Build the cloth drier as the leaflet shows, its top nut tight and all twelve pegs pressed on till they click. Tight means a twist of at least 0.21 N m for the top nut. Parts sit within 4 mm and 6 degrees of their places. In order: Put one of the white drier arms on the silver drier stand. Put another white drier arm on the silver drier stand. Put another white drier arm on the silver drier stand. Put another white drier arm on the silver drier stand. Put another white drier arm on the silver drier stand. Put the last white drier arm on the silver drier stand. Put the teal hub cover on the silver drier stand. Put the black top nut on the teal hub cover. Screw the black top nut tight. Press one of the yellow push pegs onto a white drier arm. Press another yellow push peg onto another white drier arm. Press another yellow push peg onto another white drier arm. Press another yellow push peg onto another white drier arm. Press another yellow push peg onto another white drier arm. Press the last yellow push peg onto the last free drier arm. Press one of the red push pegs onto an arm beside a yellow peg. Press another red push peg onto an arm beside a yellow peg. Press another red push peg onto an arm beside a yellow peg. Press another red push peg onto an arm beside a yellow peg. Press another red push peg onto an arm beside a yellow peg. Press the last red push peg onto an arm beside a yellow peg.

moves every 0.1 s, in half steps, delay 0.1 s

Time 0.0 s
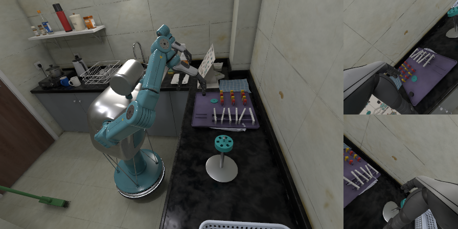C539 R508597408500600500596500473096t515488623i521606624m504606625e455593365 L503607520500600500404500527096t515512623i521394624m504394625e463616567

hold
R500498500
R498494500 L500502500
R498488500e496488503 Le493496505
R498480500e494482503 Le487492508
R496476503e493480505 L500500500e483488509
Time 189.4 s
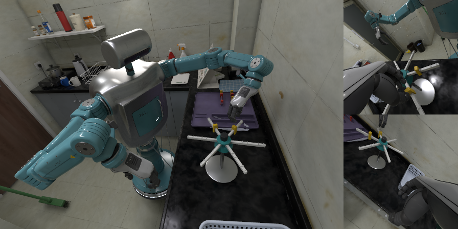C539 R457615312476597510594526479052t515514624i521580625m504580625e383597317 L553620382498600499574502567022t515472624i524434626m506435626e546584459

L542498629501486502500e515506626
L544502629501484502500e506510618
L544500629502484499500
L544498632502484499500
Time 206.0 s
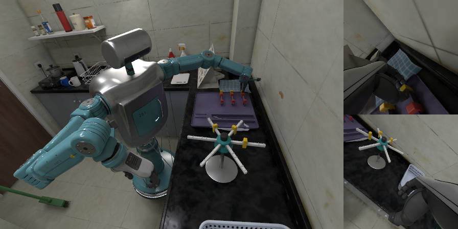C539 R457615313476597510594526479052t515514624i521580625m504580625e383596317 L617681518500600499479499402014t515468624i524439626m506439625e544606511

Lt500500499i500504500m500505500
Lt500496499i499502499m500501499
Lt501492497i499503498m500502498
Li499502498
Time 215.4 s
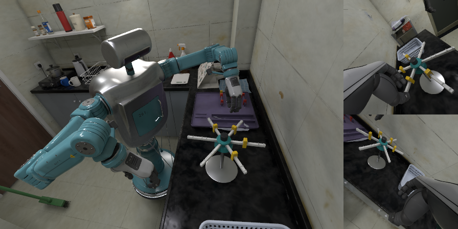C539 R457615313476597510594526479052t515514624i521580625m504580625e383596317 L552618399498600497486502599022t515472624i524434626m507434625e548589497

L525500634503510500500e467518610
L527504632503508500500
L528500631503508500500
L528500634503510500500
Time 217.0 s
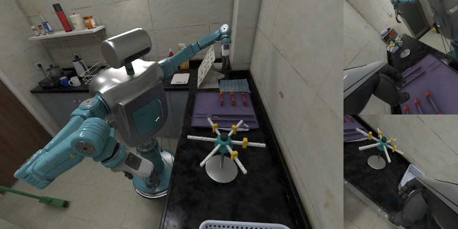C539 R457615313476597510594526479052t515514624i521580625m504580625e383596317 L574621509499600499510501599022t515472624i524434626m507434625e517600544

L515612566503508500500
L510622547503508500500
L507622532502508499500e502514499
L504612522e505514496
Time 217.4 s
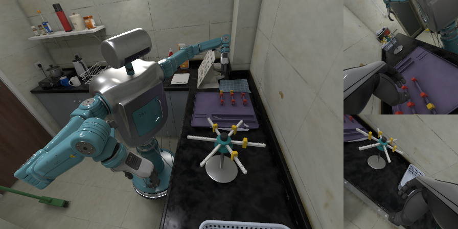C539 R457615313476597510594526479052t515514624i521580625m504580625e383596317 L577646525499600499517501599022t515472624i524434626m507434625e516602545

L504598515502504499500e512508493
L502582509502504499500e514504489
Re500502500 L501568504502504499500e514506489
L500552503
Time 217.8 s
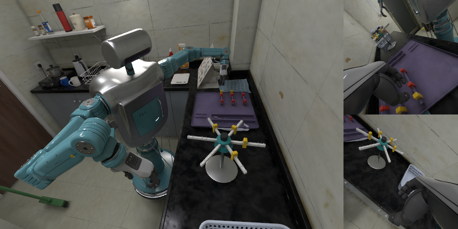C539 R457615313476597510594526479052t515514624i521580625m504580625e383597317 L577665527499600500520500598022t515472624i524434626m507434625e519603543

L501536502
L501520502
hold
hold
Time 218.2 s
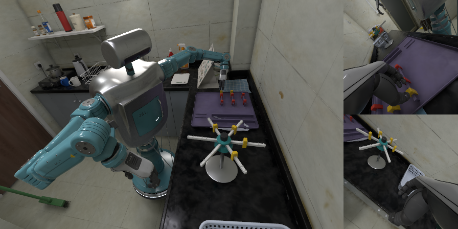C539 R457615312476597510594526479052t515514624i521580625m504580625e383597317 L578673528499600500521500598022t515472624i524434626m507434625e521604541

hold
L500514497499500498500
L500526497496500498500
L500530500
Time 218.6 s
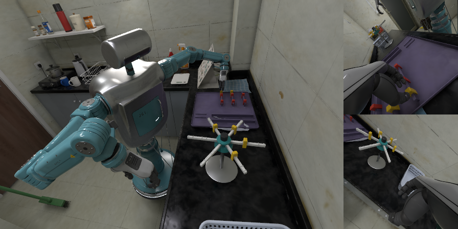C539 R457615313476597510594526479052t515514624i521580625m504580625e383597317 L578675527500600499521500598022t515472624i524434626m507434625e521604541

L500526500
L500520500
L500512500t500498500i500505499m500503500
L500506500t500496500i500507499m500505500
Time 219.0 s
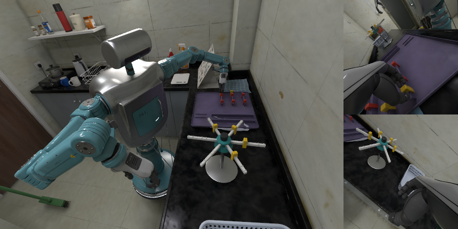C539 R457615313476597510594526479052t515514624i521580625m504580625e383597317 L578680527500600498521501598022t515472624i524434626m507434625e524604539

Lt500496500m500505500
Lt500496500i500504500m500505500
Lt500496500i500504500m500505500
Lt500501500i500504500m500506500
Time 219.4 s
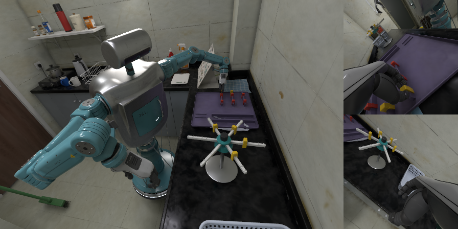C539 R457615313476597510594526479052t515514624i521580625m504580625e383597317 L578681527500600499521501598012t515468624i524441625m507440626e524604539

Lt500499500i500500499m500501500
Lt500494498i500501499m500502498
L500500500t501491497
Li500502500m499503499
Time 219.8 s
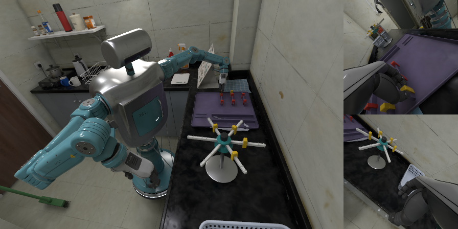C539 R457615313476597510594526479052t515514624i521580625m504580625e383597317 L578681527500600499521501598011t515468624i524442625m507441625e524604539

L500498500t500493499m499503499
L500490500t500494499i499504499m499504499
L500480500m500504498
L500468500
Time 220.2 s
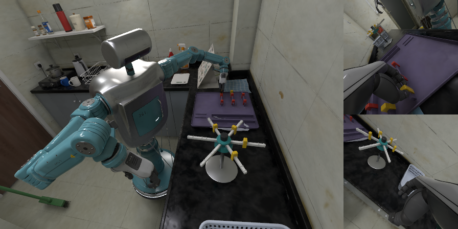C539 R457615313476597510594526479052t515514624i521580625m504580625e383597317 L578678527501600499521501598010t515467624i524441625m506441626e523604540

L499456498
L499432498498496501500
L499408496498492501500
L497386492501486502500
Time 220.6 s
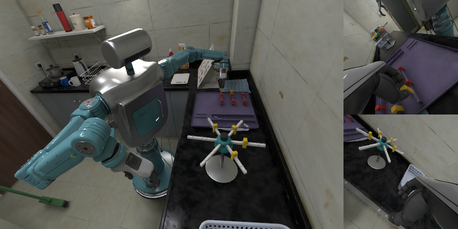C539 R457615313476597510594526479052t515514624i521580625m504580625e383597317 L578667527500600498519502598010t515467624i524442625m507441625e519604542

L493374488501482502500e468498521
L490370480500480500500
L488370471500480500500
L484374459501480502500
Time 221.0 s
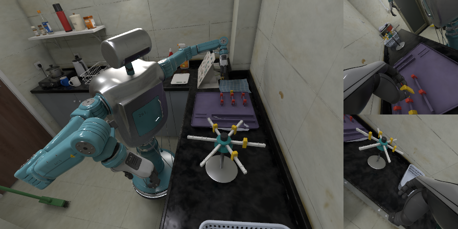C539 R457615313476597510594526479052t515514624i521580625m504580625e383596317 L576640524501600499506501600010t515467624i524442625m507441625e512603547

L481382444498480501500
L474406419498478501500
L470434397498478501500
L470466380498478501500e502504499
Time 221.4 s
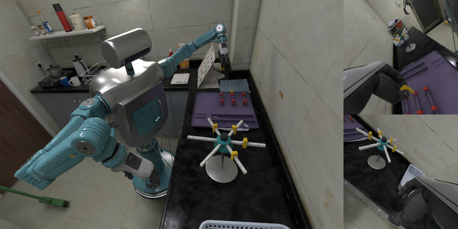C539 R457615313476597509594526479052t515514624i521580625m504580625e383596317 L571617510501600500490500599010t515467624i524442625m507441625e511600548

L472488369498478501500
L472500363498476501500
L474502362498476501500
L472502363497478502500
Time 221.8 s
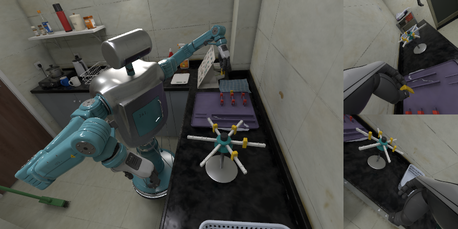C539 R457615313476597509594526479052t515514624i521580625m504580625e383597317 L565614479501600501470500595010t515467624i524442625m507441625e515599546

L470502363497478502500
L463502368497478500500
L459502376497478500500
L458502391498480501500
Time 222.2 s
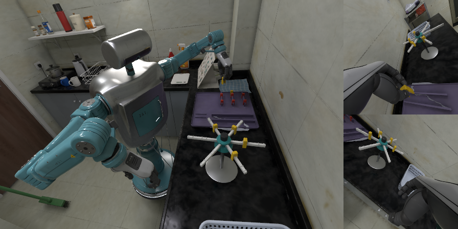C539 R457615313476597509594526479052t515514624i521580625m504580625e383597317 L559614454501600500456500590010t515467624i524442625m507441625e524597539

L461500412498484501500e556488438
L476500448e531490462
L491500482497496500500e509494488
Le500500500
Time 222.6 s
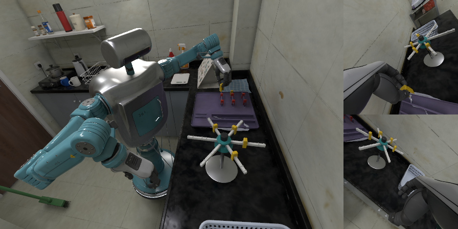C539 R457615312476597510594526479052t515514624i521580625m504580625e383596317 L552614439500600500448500585010t515467624i524442625m507441625e536595526

hold
hold
B500499501
B503493510
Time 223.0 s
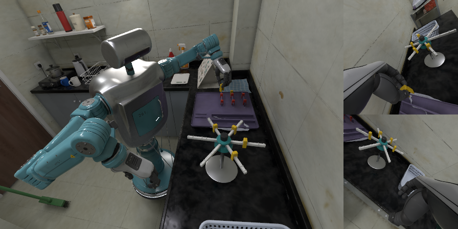C539 R457615312476597510594526479052t515514624i521580625m504580625e383596317 L552614439501600499447501585010t515467624i524442625m507441625e536595526

B509481527
B515469544
B519461555
B520458558
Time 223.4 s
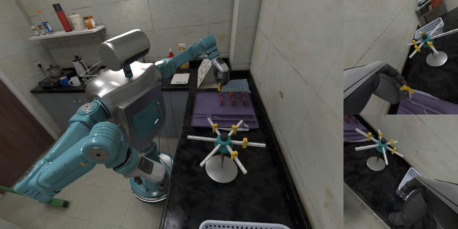C539 R468615307475597507596526488052t515514624i521580625m504580625e391596307 L550614442501600499439501579010t515467624i524442625m507441625e527595527

B518461555
B514469545
B509480529
B504493511
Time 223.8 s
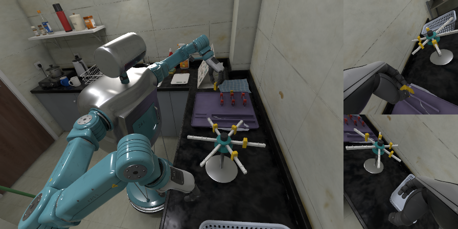C539 R485616299474596503597526503052t515514624i521580625m504580625e411596286 L545614445501600499428501569010t515467624i524442625m507441625e508595526

hold
hold
hold
hold
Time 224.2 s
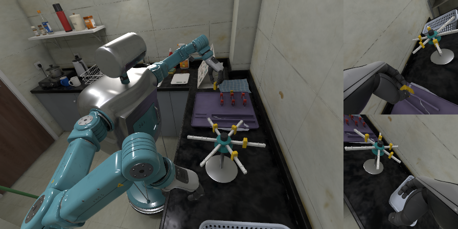C539 R486615299474597503597526504052t515514624i521580625m504580625e413596284 L545614446501600499427501568010t515467624i524442625m507441625e506595526

hold
hold
L492500475500498500500
L485500446500496500500
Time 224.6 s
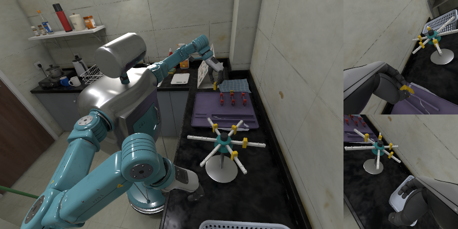C539 R486615299474597503597526504052t515514624i521580625m504580625e413596284 L545614445501600499427501568010t515467624i524442625m506441625e506595526

L482500419500492500500
L485500403500486500500
L485500387500482500500t499494498i499504499m500502499
L485500377500480500500e574472373
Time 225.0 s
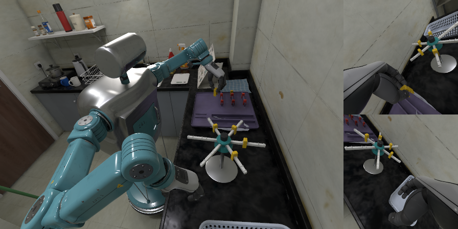C539 R486615299474597503597526504052t515514624i521580625m504580625e413596284 L542614427500600500422501562010t515467624i524442625m507441625e519593513

L475500374500480500500
L464500377500478500500
L451500382500478500500
L438498387500478500500e508456359
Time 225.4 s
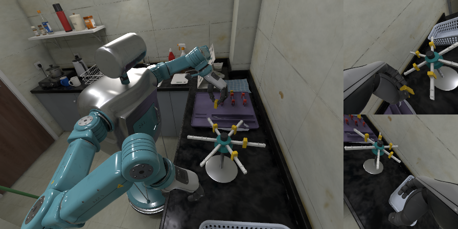C539 R486615299474597503597526504052t515514624i521580625m504580625e413596284 L535614400500600500413500549010t514467624i523442625m507441626e532587484

L430498396497480499500e486434374
L432502406497482499500e473434384
L443512417500484500500e468454399
L457522429500488500500e468468416
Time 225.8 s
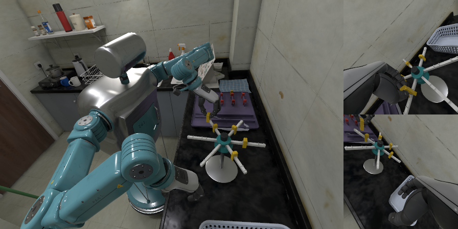C539 R486615299474597503597526504052t515514624i521580625m504580625e413596284 L521614378500600500406500535010t514467624i523442625m507441626e531576456

L472532447498490501500e477490438
L484536465498492501500e489504461
L491536482
L497528493
